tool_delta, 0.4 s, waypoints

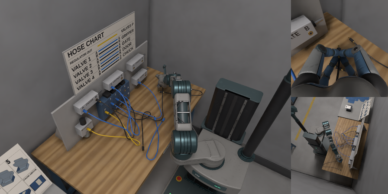R 134 1047 1294, -16 63 76, 79 54 -29, 7, tips 0 -13 152, 10 0 152, 0 13 153, -15 0 153. Base. Camera 1146, 1 69 73, 100 -1 0

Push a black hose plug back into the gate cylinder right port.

R491459507534469465493t500513493i478500484m500474483r527500482 B500500500
